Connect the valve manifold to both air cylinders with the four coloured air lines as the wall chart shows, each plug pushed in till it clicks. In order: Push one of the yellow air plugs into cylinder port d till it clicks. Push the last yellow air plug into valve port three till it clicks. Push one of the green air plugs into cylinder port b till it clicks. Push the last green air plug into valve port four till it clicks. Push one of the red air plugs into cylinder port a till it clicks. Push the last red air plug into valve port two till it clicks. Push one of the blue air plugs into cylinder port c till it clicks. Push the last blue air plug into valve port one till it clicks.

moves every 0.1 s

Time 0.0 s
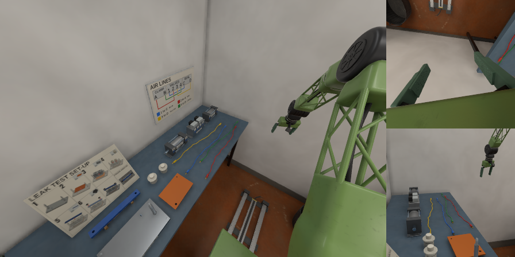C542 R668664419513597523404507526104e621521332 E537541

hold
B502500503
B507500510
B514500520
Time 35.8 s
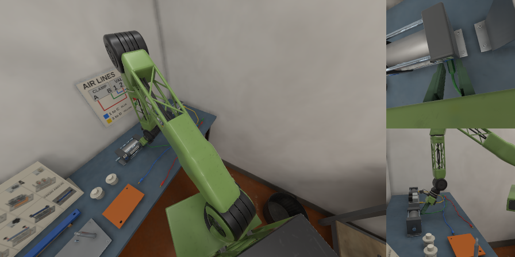C547 R408707400449584521552511584024e445540382 E477547

R514476499500503500500
R528476510501509500500
R539483522501516500500
R545491530501520499500
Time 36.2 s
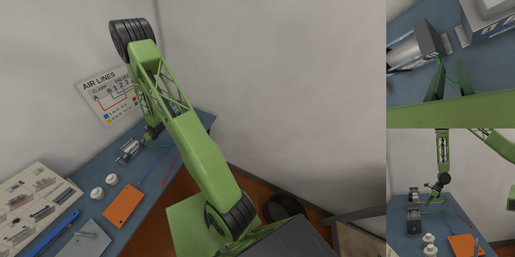C547 R421698406453583530566510574024e453531381 E477547

R547496533502522499500
R548499535502523499500
R549499535502522499500
R549500534502522499500
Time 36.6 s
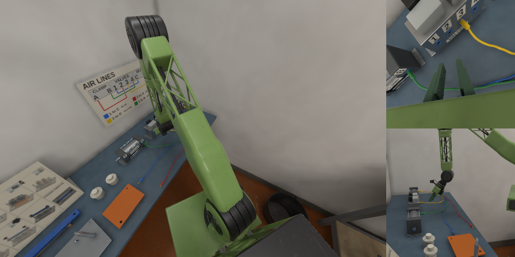C547 R442697421467583546587508549024e464530387 E477547

R550501534502522499500
R550503534502521498500
R549503534502520498500
R549503533502520499500
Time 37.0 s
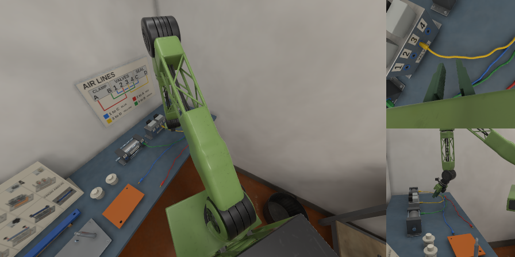C547 R464698436484582555598505520024e475531395 E477547

R549503533502520499500
R549504534501520498500
R549504533501520498500
R549504533501520498500
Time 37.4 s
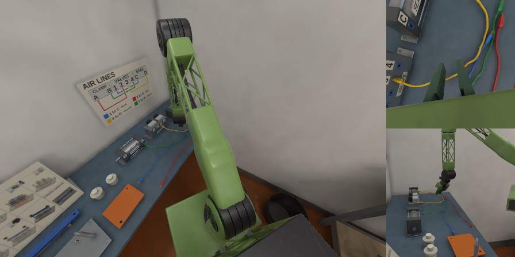C547 R486700450502581559600504491024e487533402 E477547

R548505532501519498500
R545507531501517498500
R544508530501516498500
R542510528501515498500
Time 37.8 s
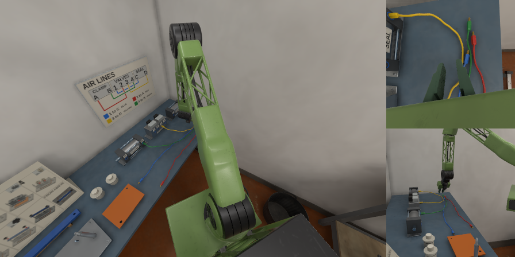C547 R506703463519580557594502466024e497537409 E477547

R540512526501514499500
R538513526500513499500
R536513525500511499500
R531513522500508499500
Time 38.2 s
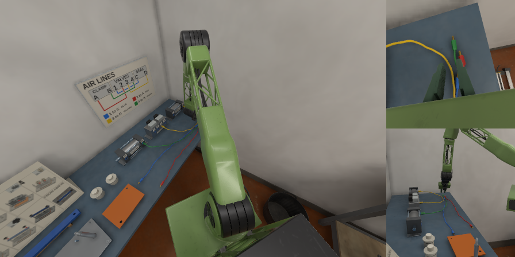C547 R522709474530580552586501450024e507544416 E477547

R526512519501506499500
R518510515
R510507510500501499500
R504503505
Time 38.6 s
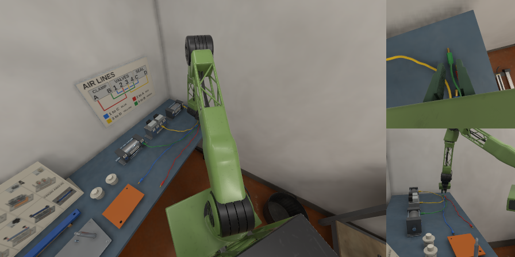C547 R529712479533580551584500446024e512549420 E477547

R500500501
hold
hold
R502507506
R505515511500501500500
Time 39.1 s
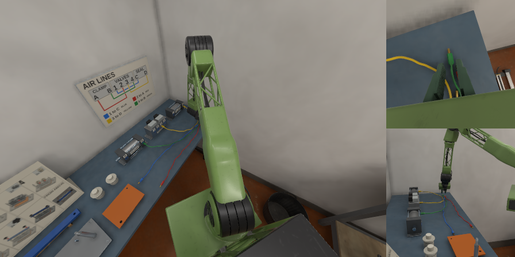C547 R529713481533579551584500446024e513551421 E477547

R506519512
R505516510
R503510506
R502506502
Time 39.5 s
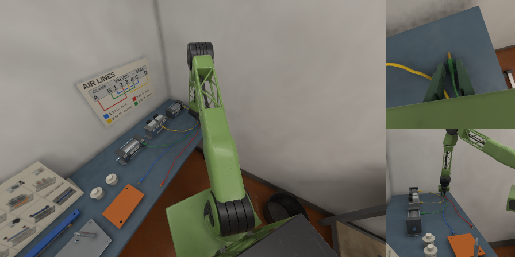C547 R531720485533580551584500445024e514558425 E477547

R501502501
hold
hold
hold
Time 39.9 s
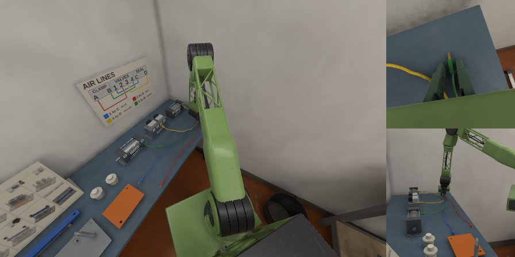C547 R531721485533579551584500446024e514558425 E477547

R500500500500500500476
hold
hold
hold
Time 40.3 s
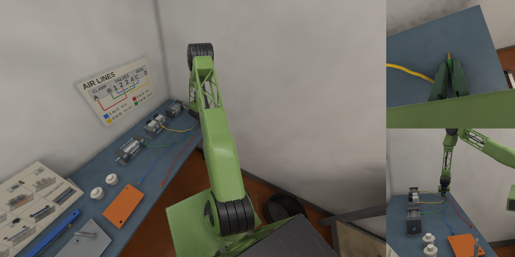C547 R531721485533579551584500446014e514558425 E477547

hold
hold
R499498500
R496488501500495500500
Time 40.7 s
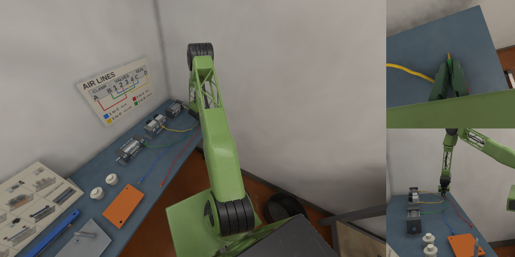C547 R531720485533579551584500446013e514558425 E477547

R491476502500489500500
R485464502500483501500
R477458501500478501500
R469460497500475500500
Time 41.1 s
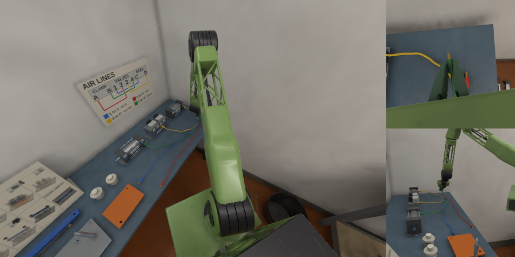C547 R523704486517579558596500472013e516545418 E477547

R462467492500473500500
R456476488500473501500
R452482484499473501500
R449488481499473501500
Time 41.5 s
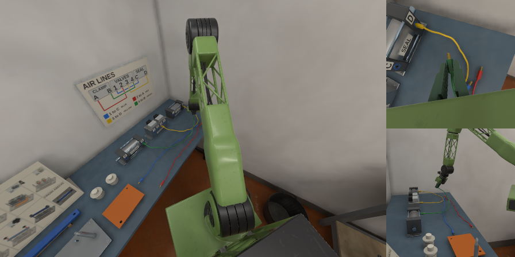C547 R504694480493579560599500512013e514534410 E477547

R449491479500473501500
R449495477500473501500
R450499474499473501500
R450505470499473501500
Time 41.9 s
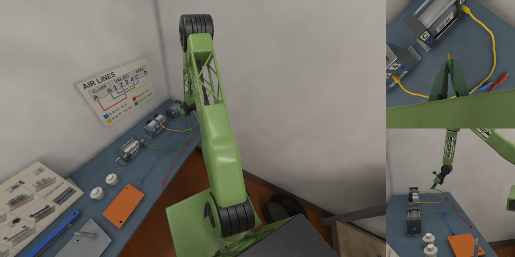C547 R482692470470580553587500549013e508530406 E477547

R451509468500474501500
R453513467500475501500
R456516467499476500500
R462520471499480500500
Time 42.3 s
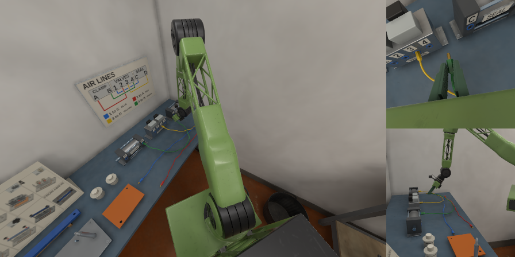C547 R462698456454580539564500577013e500534407 E477547

R468523476500485501500
R474523483500490501500
R479521490500493500500
R484514500
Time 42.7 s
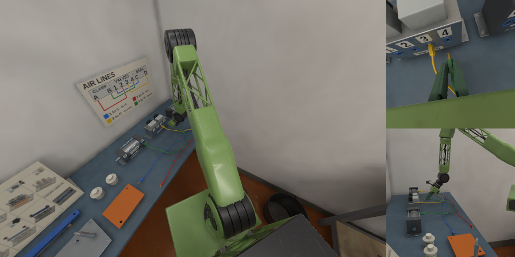C547 R452707450448579532553500585013e492542410 E477547

R488508506
R493503505
hold
hold
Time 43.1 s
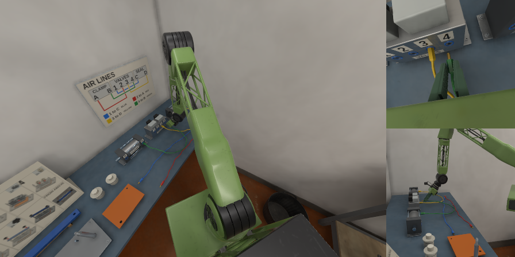C547 R449708452448579532553500585013e489545411 E477547

hold
R498500505499499500500
R496501509499498500500
R494501508
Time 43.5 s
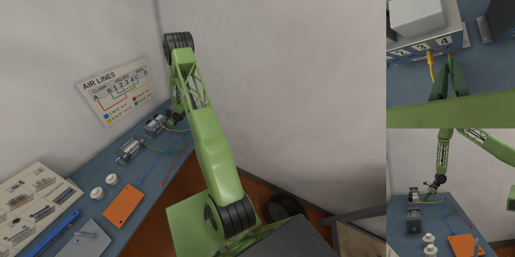C547 R448709454448580530551501586013e489545411 E477547

R492500506
R491500505
R491500506
R490500506
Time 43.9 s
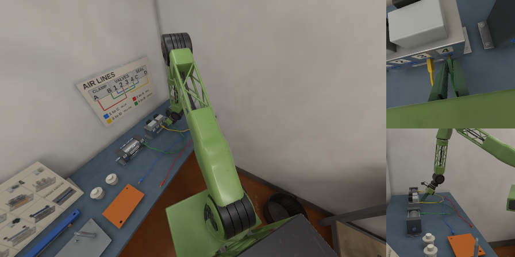C547 R444709456448580530551501586013e487546411 E477547

R490499505
R490500506
R491500506
R492500505
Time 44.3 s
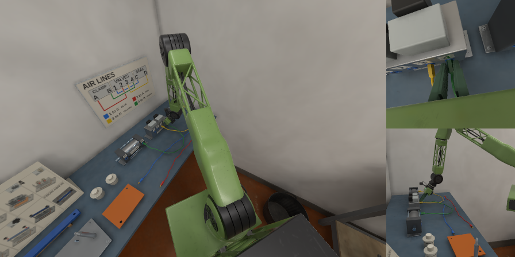C547 R442709458449580530551501586013e485546411 E477547

hold
R498499501
R502499499
hold
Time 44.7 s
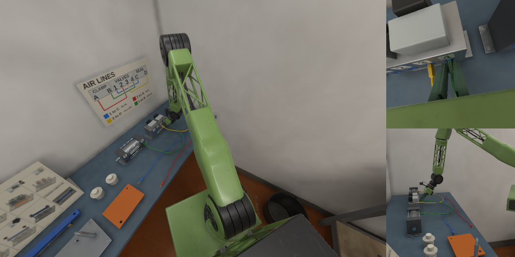C547 R442709458448580531551501586013e486546411 E477547

hold
R500500500500500500500
hold
hold
hold
R500500500
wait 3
R500500500500500500511
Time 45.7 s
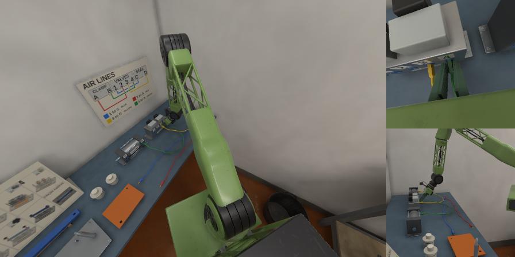C547 R442709458448580531551501586013e485547411 E477547

hold
hold
hold
hold
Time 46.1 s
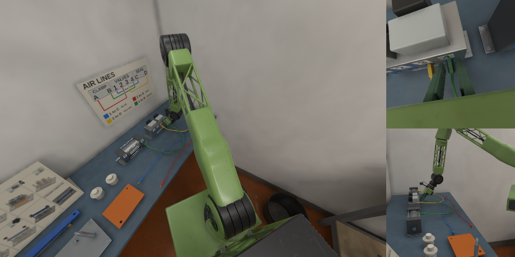C547 R442709458448580531551501586024e485547411 E477547

R502494499
R506484496500499500500
R509475489500496499500
R510471480500492499500
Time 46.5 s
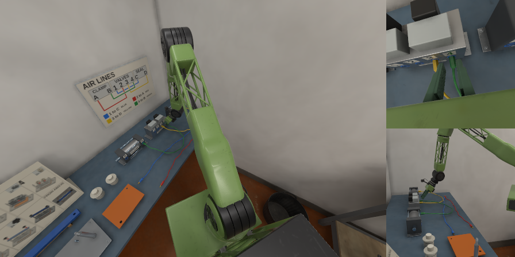C547 R445701454447580528548500588024e488541408 E477547

R509476474500488500500
R508485474499487500500
R506494482499490499500
R502498491
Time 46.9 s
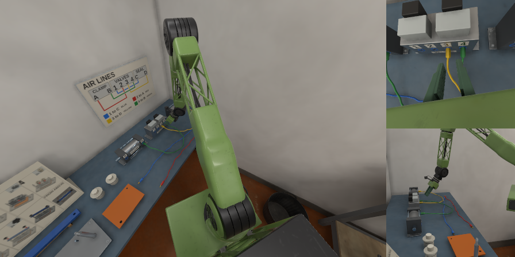C547 R448695445444580520533500594024e493533404 E477547

hold
hold
hold
B497504500
B490513500
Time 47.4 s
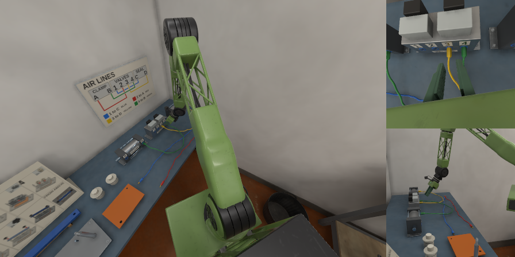C547 R448695445444581519533500594024e493533403 E477547

B481526500
B474537501
B469543501
B467545501
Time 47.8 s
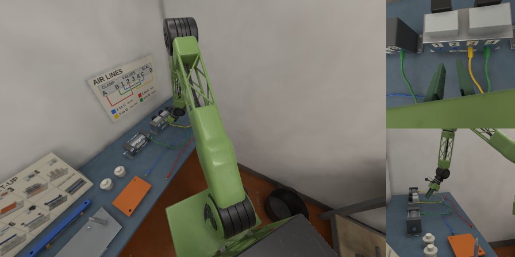C547 R448695445444581519533500594024e493533404 E477547

B469543500
B474536500
B482526500
B491513500
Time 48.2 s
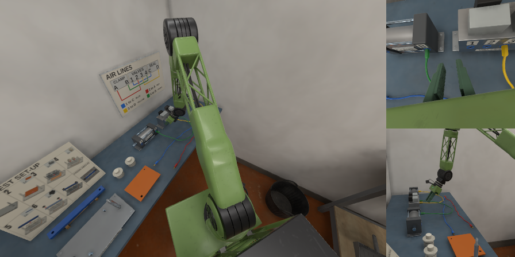C547 R448695445444581520533500594024e493533404 E477547

hold
hold
hold
hold
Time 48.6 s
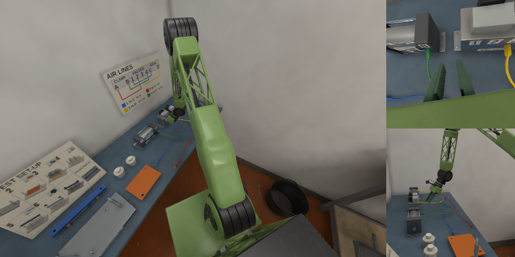C547 R448695445444581519533500594024e493533404 E477547

hold
hold
R504501491500494500500
R508501480500488499500
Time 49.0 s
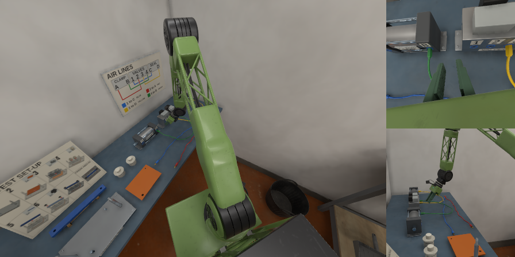C547 R448695443443581518530500595024e494533404 E477547

R512502470500482499500
R515503462500477499500
R518504458499475499500
R518504456499474499500
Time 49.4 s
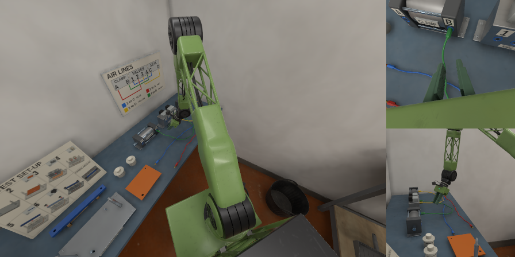C547 R454697428442582500499500600024e498532405 E477547

R518505455500474499500
R519505455500474499500
R520504454500474498500
R520505453500474498500
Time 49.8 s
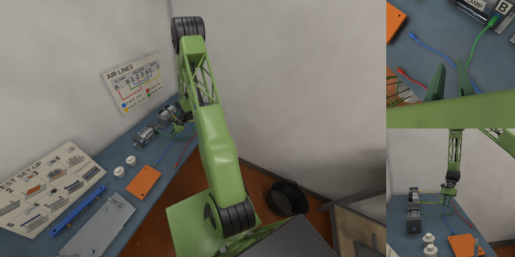C547 R462698408448583479461499592024e500532405 E477547

R521506451500474498500
R522507452500474499500
R521508453500475499500
R520511454500477499500
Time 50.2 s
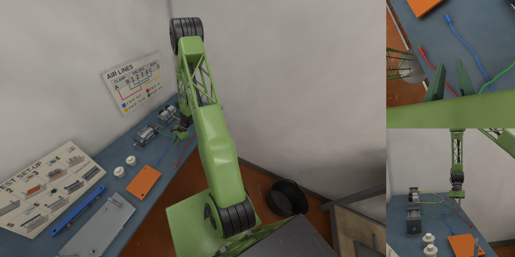C547 R471701387461584462429499571024e498533406 E477547

R519515457500479499500
R517517461500482499500
R511518466500487499500
R506517471500491499500
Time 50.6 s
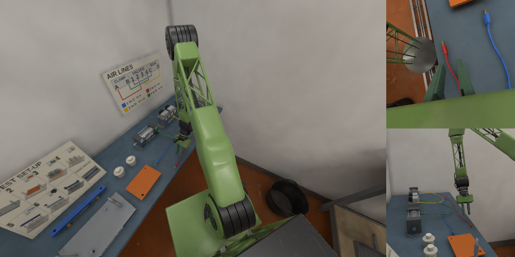C547 R478708370472584453413499550024e492540409 E477547

R500513480500495499500
R495509487500498499500
R496505494
hold
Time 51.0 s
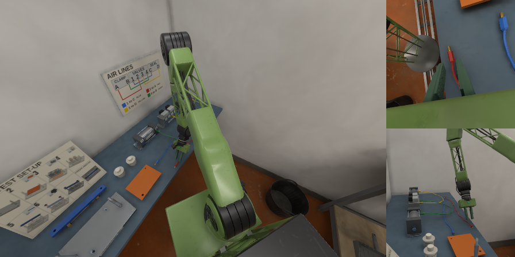C547 R477713364476584452411500546024e487545411 E477547

hold
hold
R496508495
R493515489
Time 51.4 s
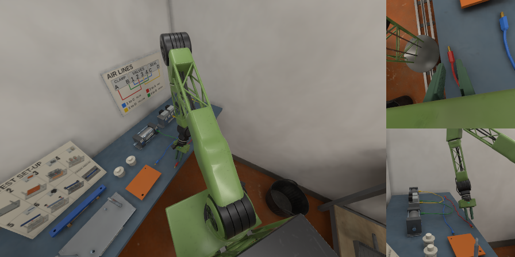C547 R476714363475584452411500546024e485546411 E477547

R492518488
R495515490
R497511494
R498506498
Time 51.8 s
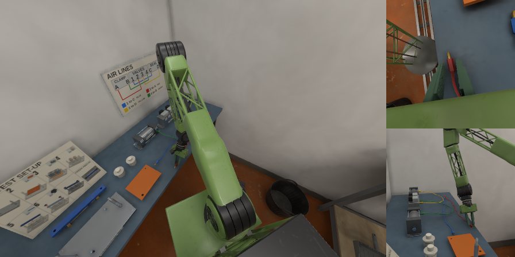C547 R474721359476584452411500546024e479555414 E477547

R500502499
hold
hold
hold
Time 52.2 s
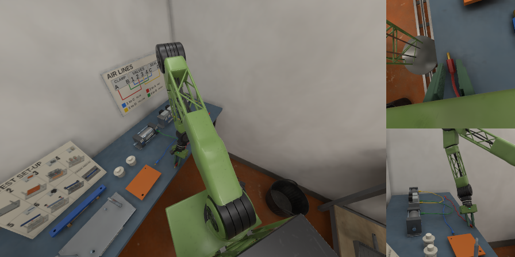C547 R474721359476584452411500546024e479555414 E477547

R500500500500500500476
hold
hold
hold
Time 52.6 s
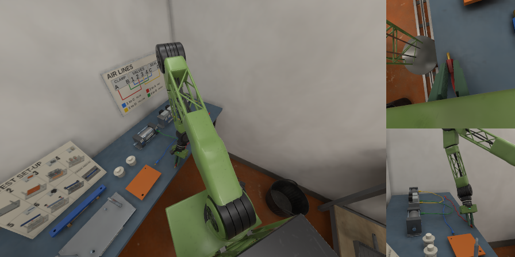C547 R474721359476584452411500546014e479555414 E477547

hold
hold
R499498500
R496489502500505500500
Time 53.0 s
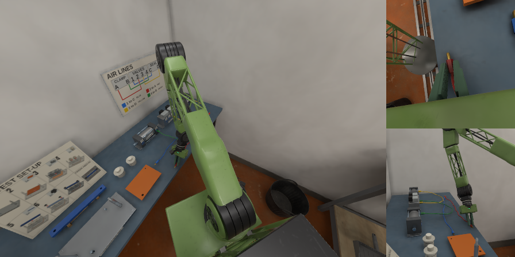C547 R474720358475584452412500547013e479555414 E477547

R492479504499511499500
R486473508499517498500
R480472512499522498500
R475477514498524498500
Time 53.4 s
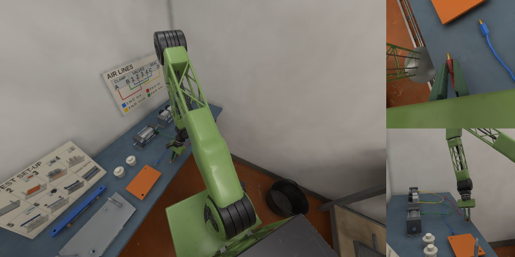C547 R467709363465585460428504570013e481543407 E477547

R473484515497525498500
R471490516497525499500
R471491517498525499500
R471492517498525499500
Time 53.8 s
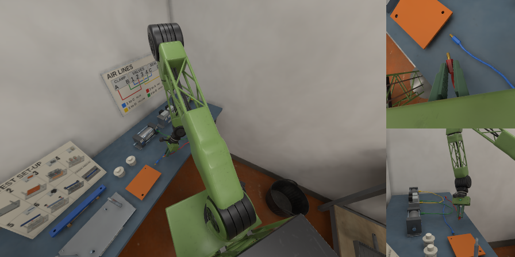C547 R454704370455584471459509591013e478537401 E477547

R471493517497526499500
R471494517497526500500
R471495517498525500500
R469497518498525500500
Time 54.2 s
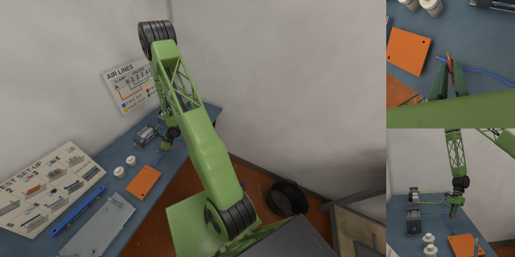C547 R441702377447584487496514599013e471534395 E477547

R469499519497525500500
R468502519497524501500
R468506519498524501500
R469509518498522501500
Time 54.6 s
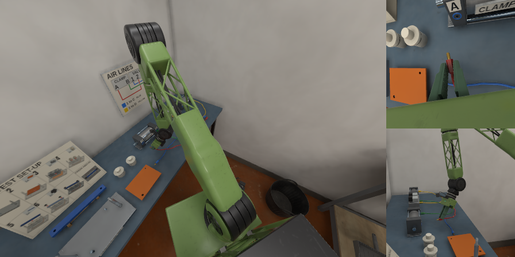C547 R427703386444583503532518593013e461535390 E477547

R471510516498519501500
R474511516499515501500
R477511514500511500500
R482508512500507500500
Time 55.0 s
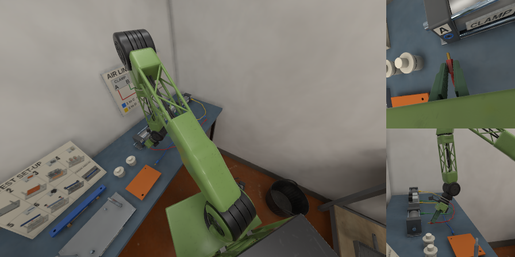C547 R417708392445583512550521584013e451539387 E477547

R488505508
R494503505
hold
hold
hold
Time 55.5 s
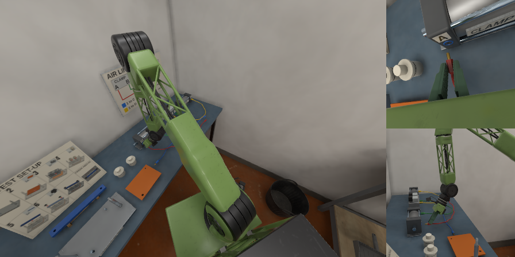C547 R414709394445583513551520584013e449541386 E477547

hold
hold
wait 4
R498500504
R495500509499501499500
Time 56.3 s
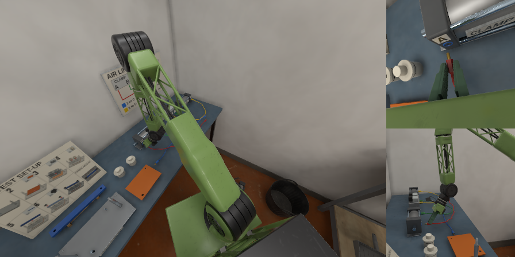C547 R414709395445583513551521583013e449541386 E477547

R493501509
R492500506
R491500505
R491500505
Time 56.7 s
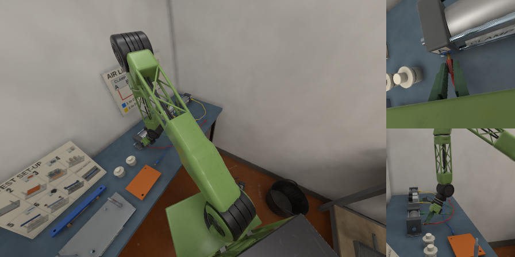C547 R410709398446583513552521583013e448541386 E477547

R491500506
R490500506
R490500506
R490500506
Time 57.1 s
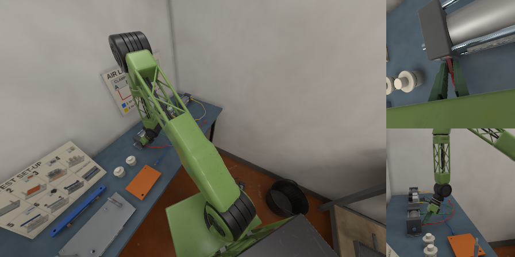C547 R407709400447584512552521583013e447541385 E477547

R492500505
R494500504
R497500502
R501500500
